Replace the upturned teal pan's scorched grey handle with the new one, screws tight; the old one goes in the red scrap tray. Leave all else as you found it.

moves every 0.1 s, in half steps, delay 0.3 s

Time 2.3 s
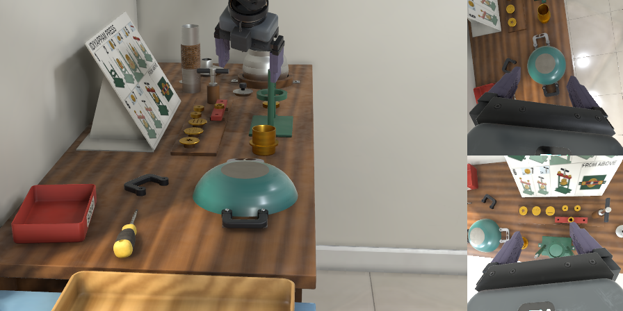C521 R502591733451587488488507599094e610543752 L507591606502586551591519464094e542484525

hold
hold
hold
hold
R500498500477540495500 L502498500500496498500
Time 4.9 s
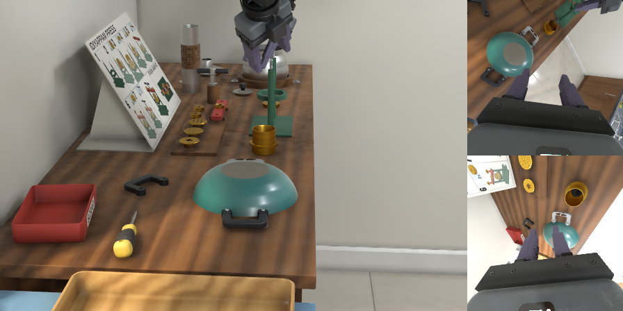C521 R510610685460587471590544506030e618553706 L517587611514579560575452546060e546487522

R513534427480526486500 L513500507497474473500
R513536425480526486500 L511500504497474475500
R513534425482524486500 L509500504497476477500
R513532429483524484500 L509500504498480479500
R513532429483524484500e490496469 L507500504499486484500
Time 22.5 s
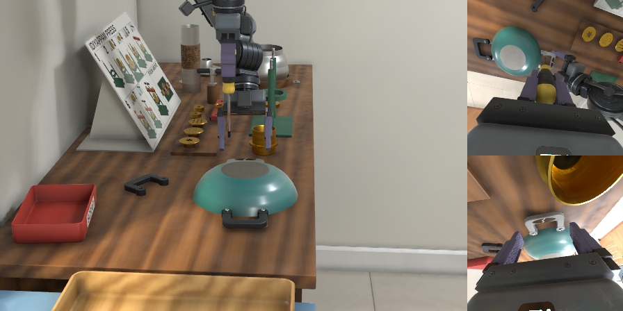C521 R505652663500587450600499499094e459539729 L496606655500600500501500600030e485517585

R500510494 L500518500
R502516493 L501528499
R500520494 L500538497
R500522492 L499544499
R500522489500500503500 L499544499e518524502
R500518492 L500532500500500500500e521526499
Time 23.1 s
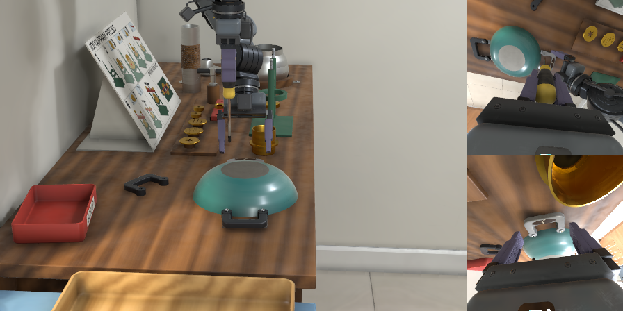C521 R505654662500587450600499499094e461540728 L496610655500600500501500600030e487518585

R502512496 L501522499e518522499
Le510512499
R499502501
hold
R500500500500500500460 L500500500
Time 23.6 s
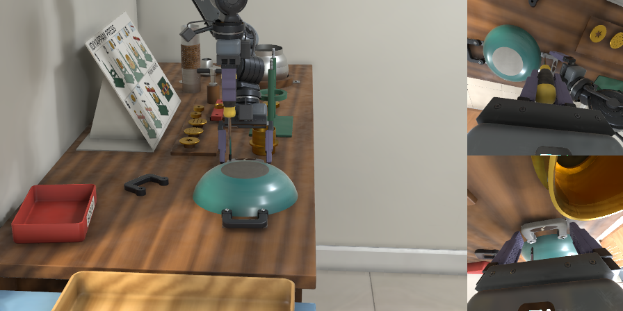C521 R505660660499587450600500499094e464543724 L496620654500600500501500600030e491524585

R500500500500500500460
R500500500500500500460 L500500500
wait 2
R500500500500500500460
R500500500500500500490
R500500500500500500490
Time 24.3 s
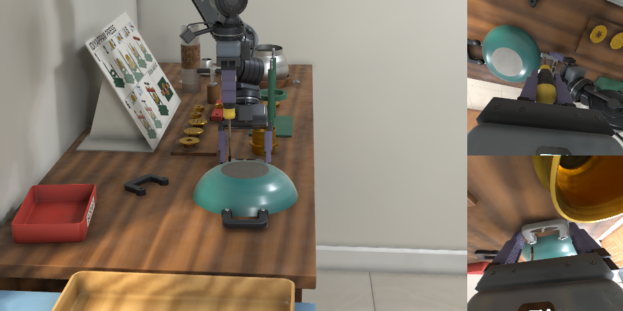C521 R505660660499587450600500499086e464543724 L496620654500600500501500600030e492525585

R500500500500500500490
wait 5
L500504500
L500510500500504500500e513514502
L500514500500516500500e517516500
L500514500500520500500e521520499
L500508500500474500500e537534492
L501506499500420500500e543540490
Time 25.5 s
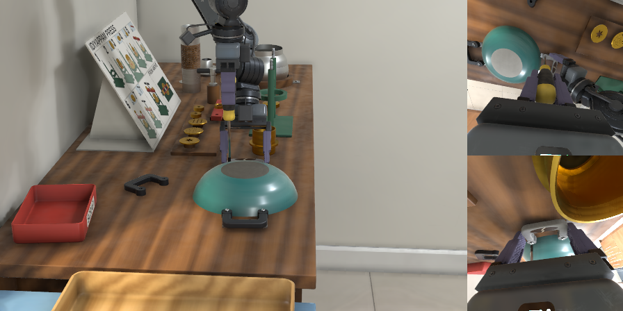C521 R505660660499587450600500499085e464543724 L496622655500600500504500600030e493526585

L501506499500396500500
L501506499500390500500e541532494
L501506499500390500500
L501506499501390499500
L501506499501390499500
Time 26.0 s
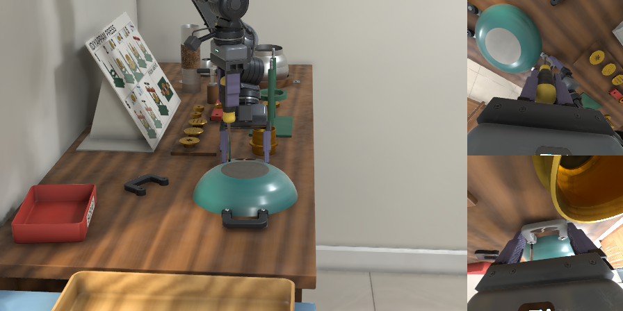C521 R505660660499587450600500499085e464543724 L496623655500600500453500588030e502534583

L503504500500388500500
L501504501500388500500e571536507
L500504500500390500500
L500504500500390500500
L500504500500390500500
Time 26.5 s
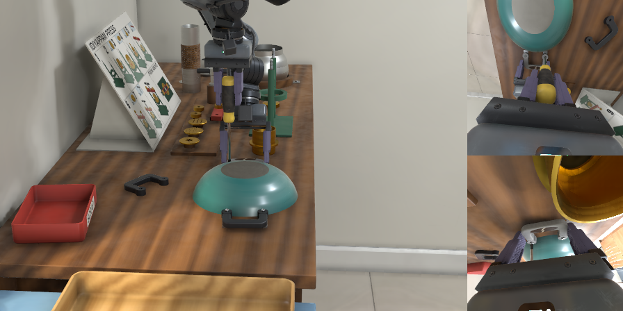C521 R505660660499587450600500499085e464543724 L496622655500600500400500504030e515543583

L500504500500388500500
L501506499501388499500
L501506499501390499500
L501506499501390499500
L501506499501390499500
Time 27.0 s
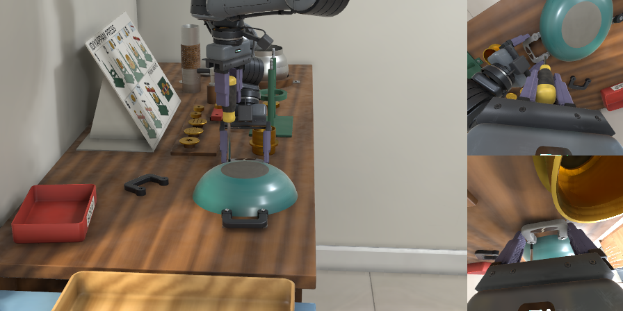C521 R505660661499587450600500499085e464543724 L496622655499600500446500416030e535550587

L503506497501388499500
L503506500501390499500
L503506500503390500500
L503506500501390501500
L503506500501390501500
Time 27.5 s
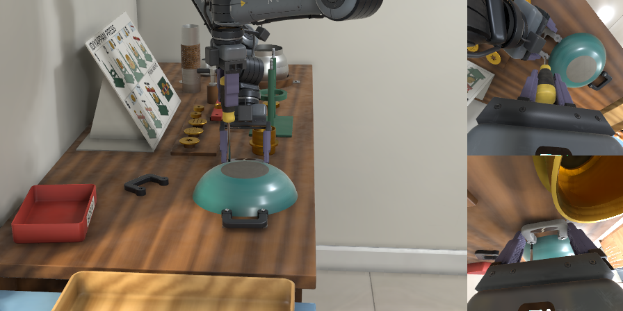C521 R505660661499587450600500499085e464543724 L496622655500600500546500411030e549553588

L500506500503390500500
L501506501503390500500
L501506501501388501500
L500504500500400503500
L501498499499452501500
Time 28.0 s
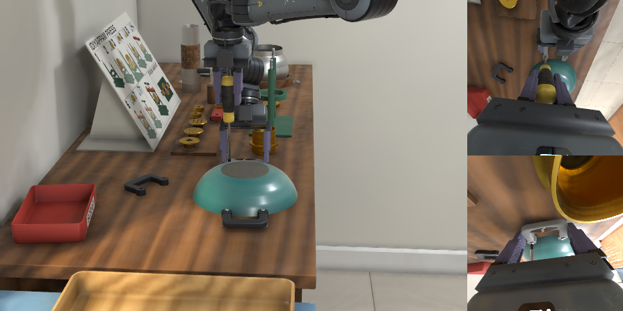C521 R505660661499587450600500499085e464543724 L496622654500600500600500495030e555553588

L499490499500512500500
L500490500500562500500
L499496501500594500500
L500498500500606500500
L500498500501608499500
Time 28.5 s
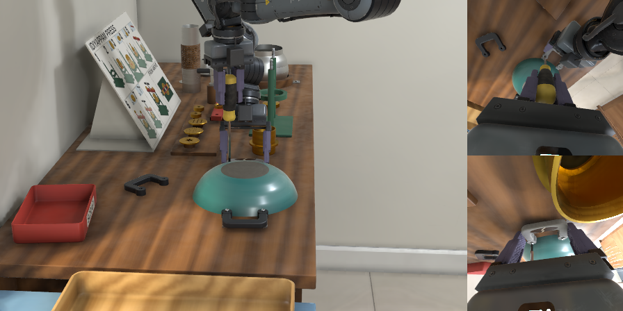C521 R505660660499587450600500499085e464543724 L496621655500600500594500533030e557553589

L500500500501608499500
L499500501500608500500
L500500500500606500500
L500500500500606500500
L500500500500608500500
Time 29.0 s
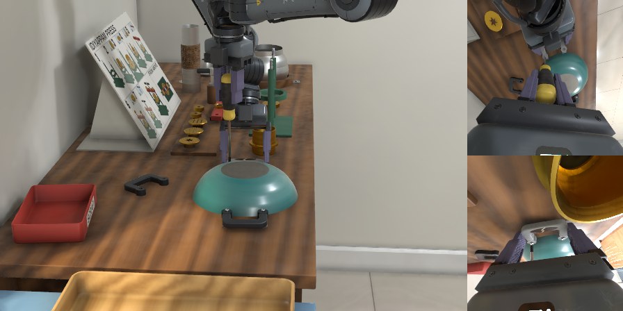C521 R505660660499587450600500499085e464543724 L496621655500600500578500437030e555553588

L500500500499608499500
L500500500499608499500
L500500500500608500500
L500500500500608500500
L500500500499608499500
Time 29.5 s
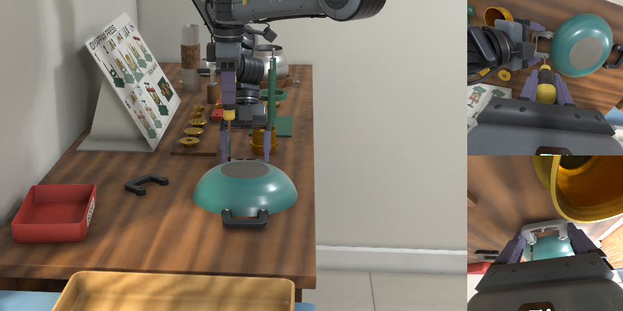C521 R505660660499587450600500499085e464543724 L496621655500600500485500401030e550553588

L500498500499608499500
L501500499499606499500e466494502
L500500500500606500500e483498502
L500500500501608499500e497500503
L500500500500608500500e500500503
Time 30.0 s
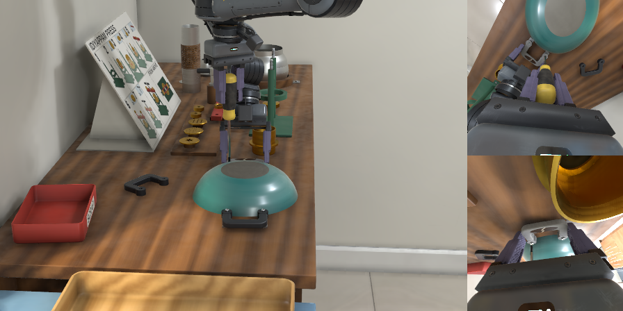C521 R505660660499587450600500499085e464543724 L496621655500600500407500463030e541552588

L500500500500608500500e500498500
L500500500500608500500e500500500
L501500499500600500500e499500499
L500500500499562501500
L500498500500522500500
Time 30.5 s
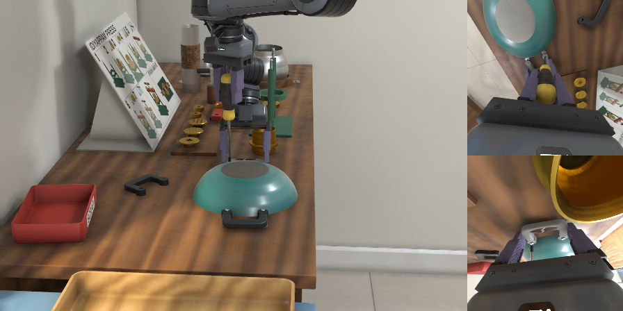C521 R505660660499587450600500499085e464543724 L496621655501600500421500561030e538551589

hold
hold
hold
hold
hold
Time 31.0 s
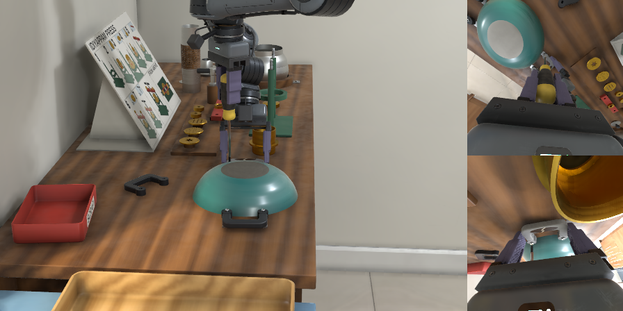C521 R505660660499587450600500499085e464543724 L496621655501600500450500586030e537551589

L501500501
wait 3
L499502499
L500504497500502503500
L500508497500516503500
L500512500500522500500
L499508499500476500500
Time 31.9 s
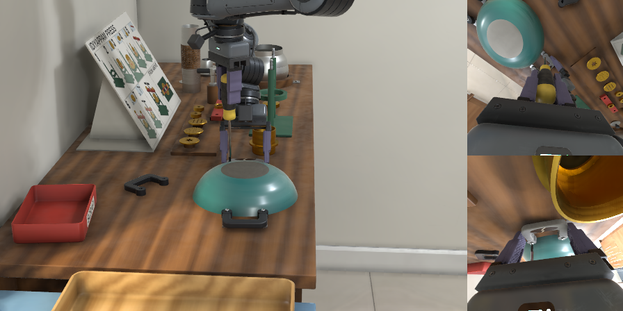C521 R505660660499587450600500499085e464543724 L496621655501600500450500586030e537551589

L501506499500422500500
L504506499500398500500
L503506500501392499500
L503506500501392499500
L503506500500392500500
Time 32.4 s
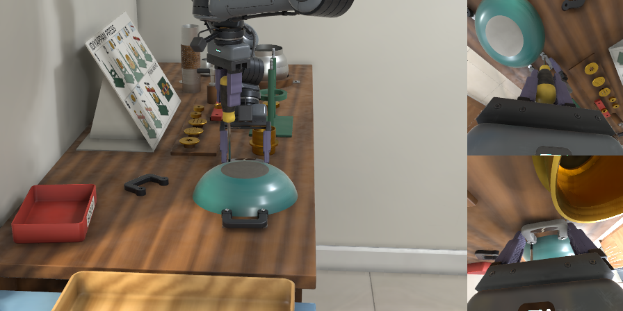C521 R505660660499587450600500499085e464543724 L496622655499600500435500576030e538551587

L501506499500392500500
L501506499501392501500
L501506499500392500500
L501506499500392500500
L501506499501392499500
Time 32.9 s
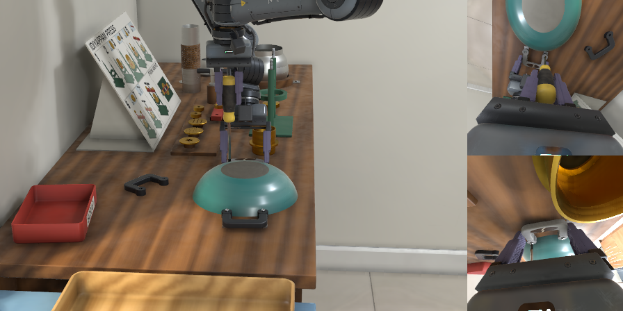C521 R505660660499587450600500499085e464543724 L496622655500600499401500485030e550553588

L500506497501392499500
L501506499501392499500
L503506497501392499500
L503506497501392499500
L503506497501392499500
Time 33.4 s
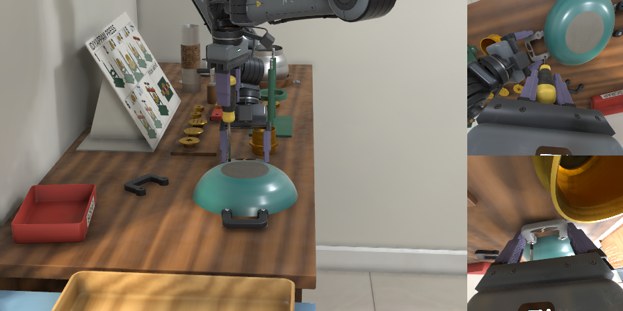C521 R505660660499587450600500499085e464543724 L496622655500600499461499408030e555553588

L503506500501392499500
L503506500501392499500
L503506500503392500500
L503506500503392500500
L503506500503392500500
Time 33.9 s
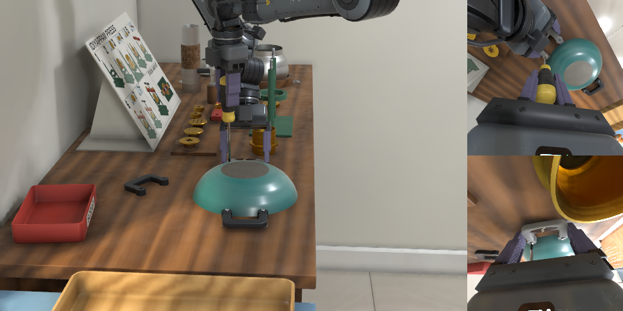C521 R505660660499587450600500499085e464543724 L496622655500600499558499419030e557553591

L501506501501394501500
L501506501501392501500
L503504500501402501500
L503498500499454501500
L501492499500512500500
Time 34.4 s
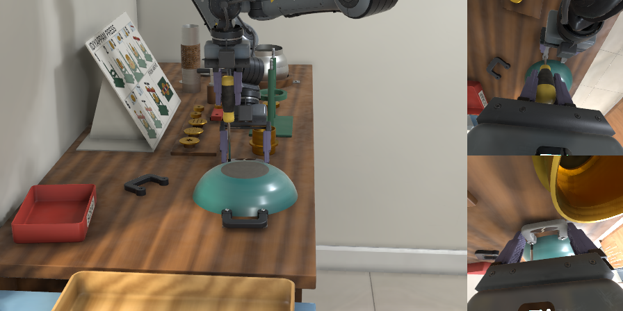C521 R505660660499587450600500499085e464543724 L496622654501600500600499506030e558552598

L500490497500562500500
L500494500500594500500
L500500500500606500500
L501500501501608499500
L500500500501608499500
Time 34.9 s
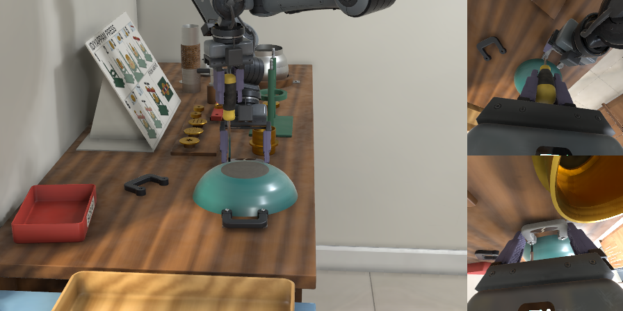C521 R505660661499587450600500499085e464543724 L496621654500600500597500525030e558552599

L500498500500608500500
L501500499500608500500
L500500500501606499500
L499500501501606499500
L500500500500608500500
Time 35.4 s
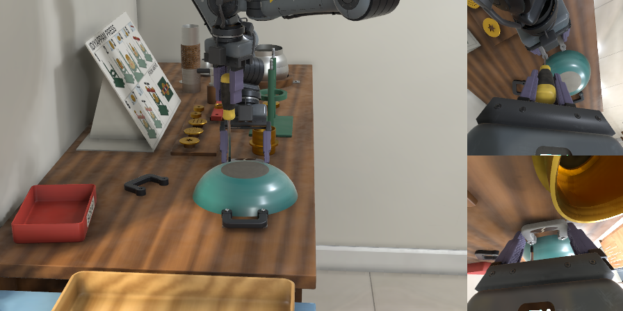C521 R505660661499587450600500499085e464543724 L496621654500600500571500429030e557553592

L501500499500608500500
L500500500500608500500
L500500500500608500500
L500500500500608500500
L500500500501608499500
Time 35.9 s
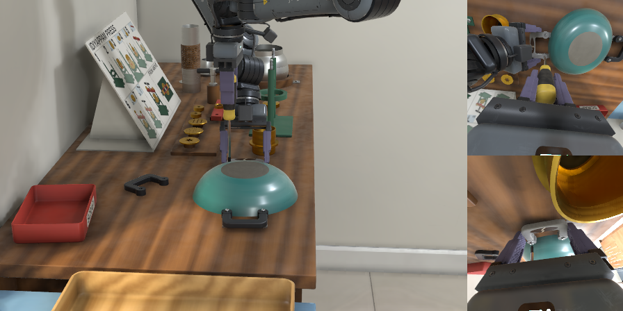C521 R505660661499587450600500499085e464543724 L496621654500600499475500403030e556553588

L499498501500608500500
L500500500500606500500
L500500500499608499500
L500500500499608499500e467498506
L500498500500608500500
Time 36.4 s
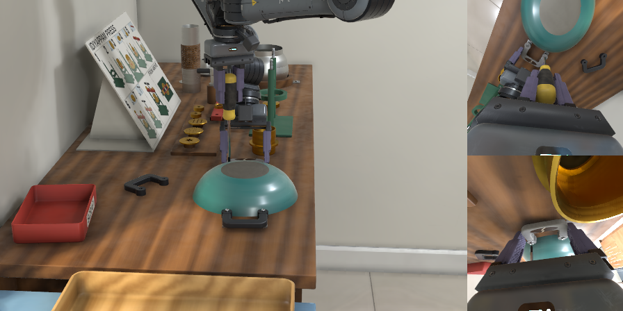C521 R505660661499587450600500499085e464543724 L496621655499600500404499473030e553553588

L500500500500608500500
L501500501500600500500
L500498500499560499500
L501500499500520497500
hold
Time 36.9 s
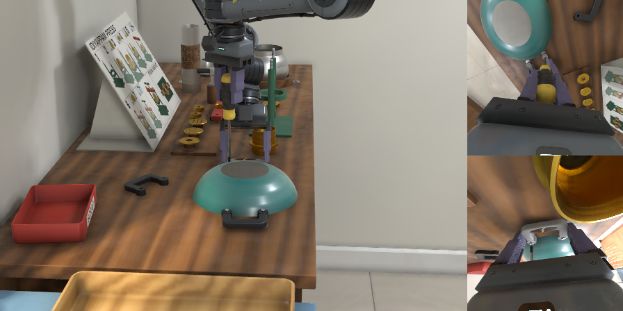C521 R505660661499587450600500499085e464543724 L496621655499600500428499570030e544552588

hold
L497502500
L497504500499502501500
L499508499499516501500
L500512500500520500500
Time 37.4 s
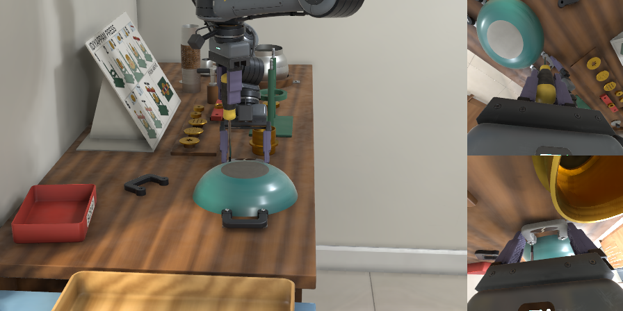C521 R505660661499587450600500499085e464543724 L496621654500600500450500587030e541552588

L499508499500474500500
L501506499500422500500
L506506500500398500500
L504506499501392499500
L504506499501392499500
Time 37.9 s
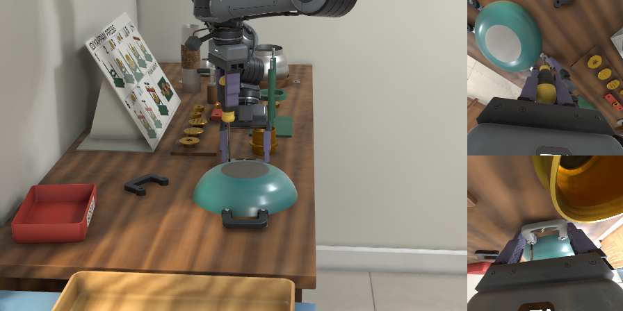C521 R505660661499587450600500499085e464543724 L495622655499600500449500586030e539551587

L503506500500392500500
L503506500500392500500
L503506500501392501500
L503506500501392501500
L501506499500392500500
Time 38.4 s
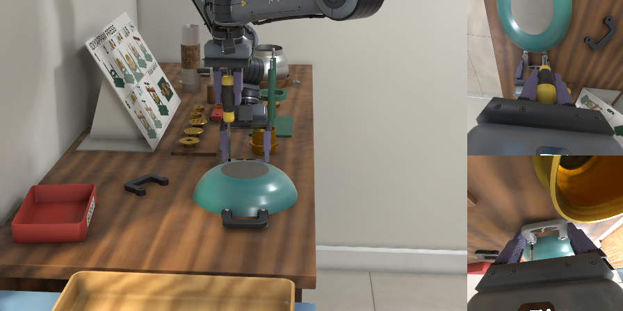C521 R505660661499587450600500499085e464543724 L496622655500600499400500505030e550552588

L501506499501392499500
L501506499501392499500
L501506499501392499500
L501506499501392499500
L503506500501392499500
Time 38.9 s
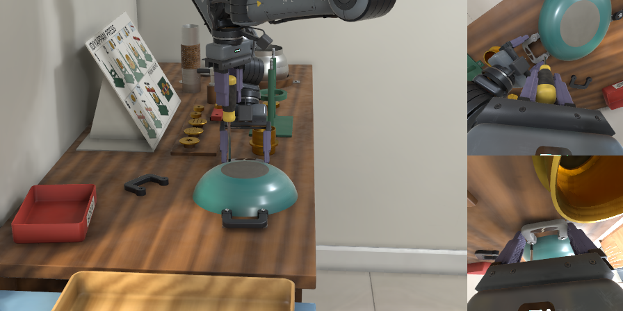C521 R505660661499587450600500499085e464543724 L496622655500600500443500418030e555553588

L503506500501392499500
L503506500501392499500
L503506500503392500500
L503506500503392500500
L503506500503392500500
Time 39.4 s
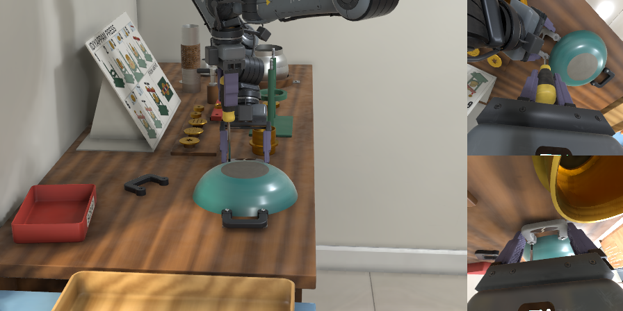C521 R505660661499587450600500499085e464543724 L496622655500600499540499408030e557553591

L501506501503392500500
L501506501501392501500e512498536
L501506501501392501500
L501504499501402501500
L501498499500454503500
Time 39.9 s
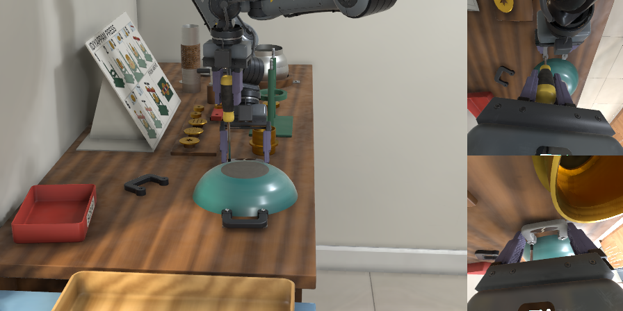C521 R505660661499587450600500499085e464543724 L496622655501600500599499486030e557552599

L501492499499512501500
L499490499500562500500
L500496500500594500500
L501500499500606500500
L501500501501608499500
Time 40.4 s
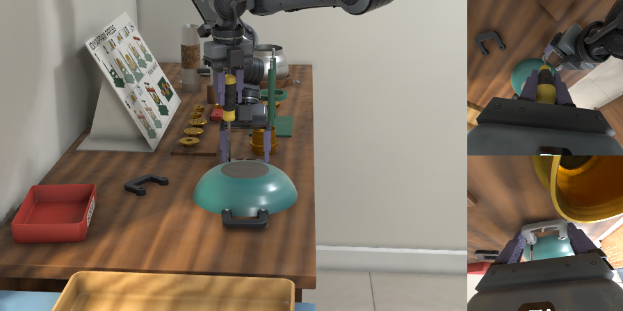C521 R505660661499587450600500499085e464543724 L496622655500600500592500540030e558552604

L500498500501608499500
L501500499501606499500
L501500499500606500500
L500500500500608500500
L500500500501608499500
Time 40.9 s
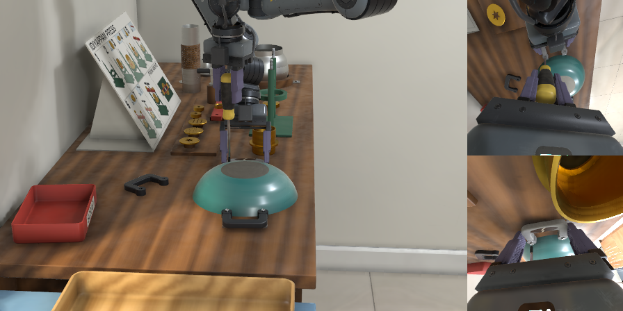C521 R505660661499587450600500499085e464543724 L496621655500600500584500445030e557553594

L500500500501606499500
L500500500500608500500
L499500499500608500500
L500500500500608500500
L503500500501608499500
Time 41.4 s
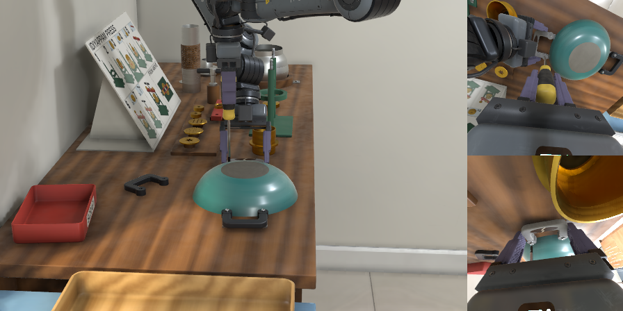C521 R505660661499587450600500499085e464543724 L496621655501600500496500400030e557553590

L501500499501608499500
L500498500500608500500
L497498500500606500500
L500500500500608500500
L501500501500608500500
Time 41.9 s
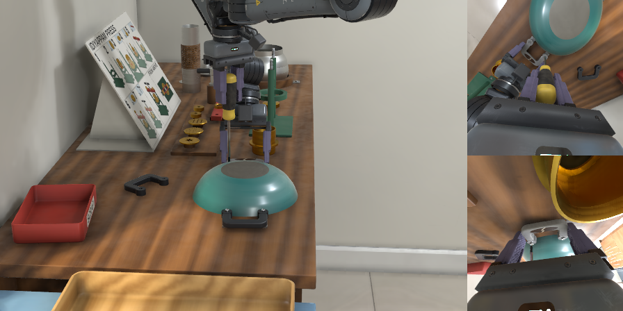C521 R505660661499587450600500499085e464543724 L496621655500600500411500454030e555553588

L500500500500608500500
L499500499500606500500e462496506
L501500499499600499500
L499500499499562499500
hold
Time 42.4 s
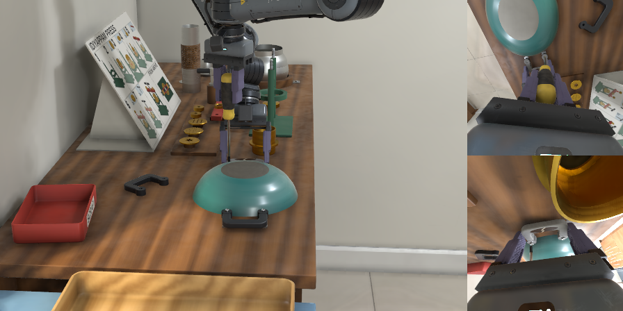C521 R505660661499587450600500499085e464543724 L496621655499600500416499554030e549553588

hold
hold
L501500501
L501500501501502499500
L500506500501516499500
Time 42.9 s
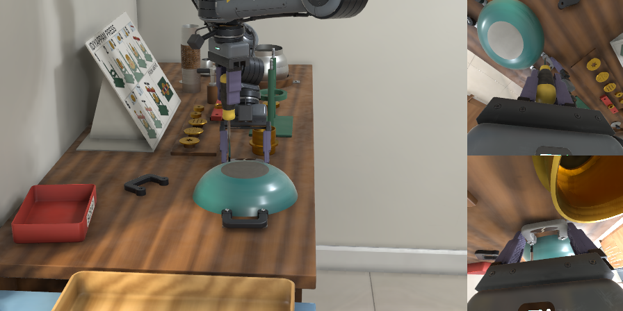C521 R505660661499587450600500499085e464543724 L496621654500600499450500586030e543552589

L499510501500520500500
L500508500500476500500
L503504500500422500500
L506504500501398501500
L503504500503394500500
L503504500501392499500
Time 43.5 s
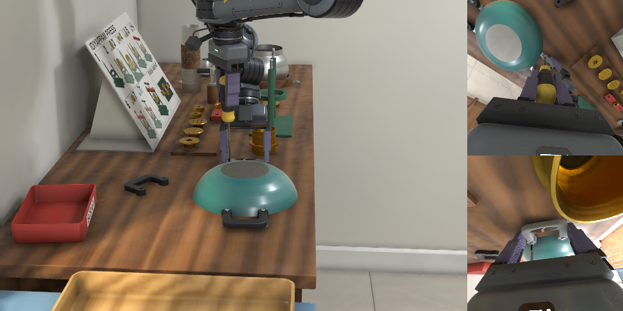C521 R505660661499587450600500499085e464543724 L496622655500600500449500586030e542552588

L503504500501392499500
L503504500501394501500
L501504501500392500500
L501504501501392499500
L503504500503392500500
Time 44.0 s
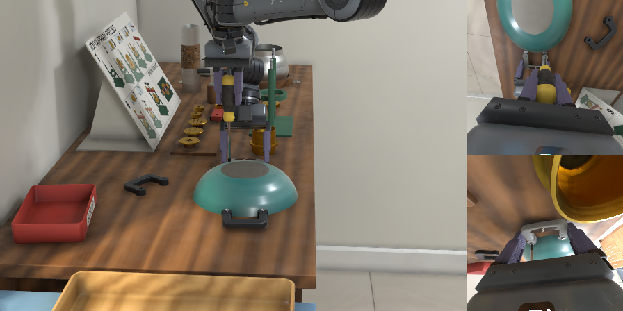C521 R505660661499587450600500499085e464543724 L496622655500600500400500505030e551553588

L503504500501392501500
L501504501501392499500
L500504500501392499500
L501504501501392499500
L503504500501392499500
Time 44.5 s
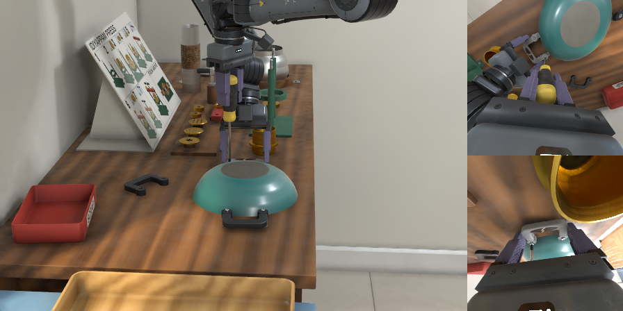C521 R505660661499587450600500499085e464543724 L496622655499600499444499417030e555553587

L503504500503392500500
L503504500503394500500
L500504500501394499500
L500504500501392499500
L500504500503392500500
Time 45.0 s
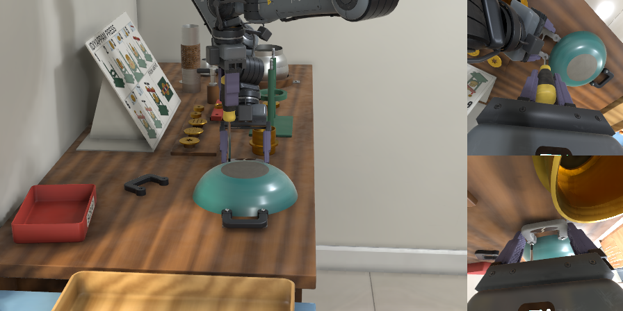C521 R505660661499587450600500499085e464543724 L496622655499600499541499409030e556553591

L501504501503392500500
L501504501501392501500
L500504500501392501500
L501502499501402501500
L501496499500452503500
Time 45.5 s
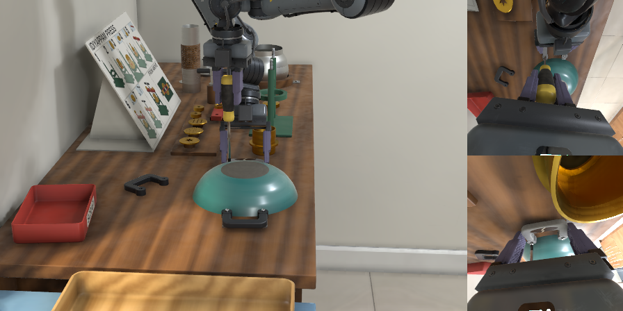C521 R505660661499587450600500499085e464543724 L496622655501600499599499486030e557552599

L501490499499512501500
L499490499500562500500
L499496499501594499500
L501500499501606499500
L500498500500608500500
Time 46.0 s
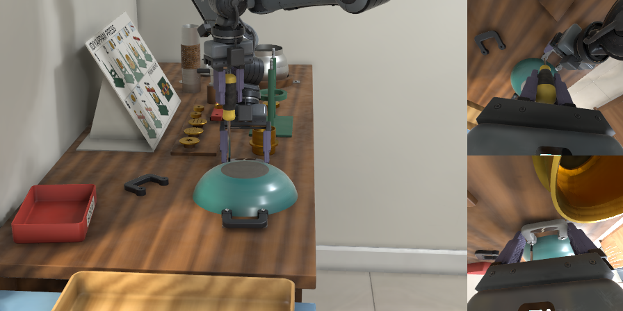C521 R505660661499587450600500499085e464543724 L496621655500600500592500540030e557552605

L501498501500608500500
L500500500501608499500
L501500499501608499500
L500500500500608500500
L499500499500608500500
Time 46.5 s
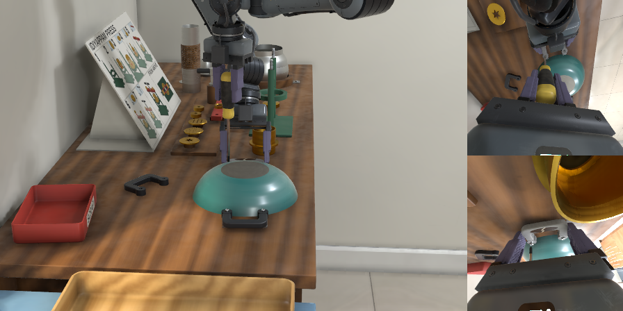C521 R505660661499587450600500499085e464543724 L496621655500600499584499446030e556553595

L499500499501606499500
L501500499501606499500
L503500500500608500500
L500500500500608500500
L500500500501608499500
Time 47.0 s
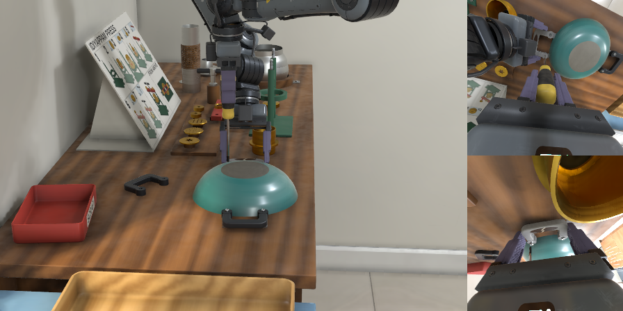C521 R505660661499587450600500499085e464543724 L496621655500600499496499400030e556553590

L500498500501608499500
L500498500500608500500
L500500500500608500500
L499500499500608500500
L500500500500608500500
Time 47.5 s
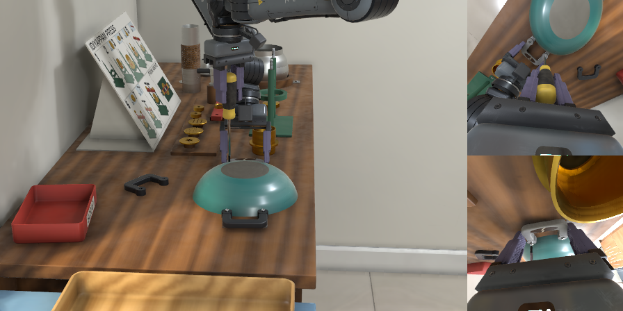C521 R505660661499587450600500499085e464543724 L496621655500600500411500454030e556553588

L500500500500608500500
L500500500500608500500
L499500499500600500500
L501500499500560497500
L500500500500520497500
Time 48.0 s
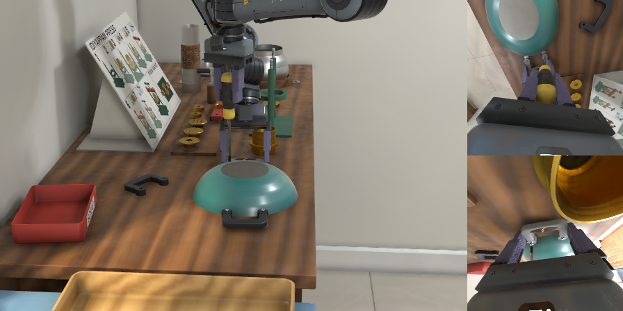C521 R505660661499587450600500499085e464543724 L496621655499600500415499553030e550553588

L503500503500502500500
hold
hold
L499502499
L497504497500502500500
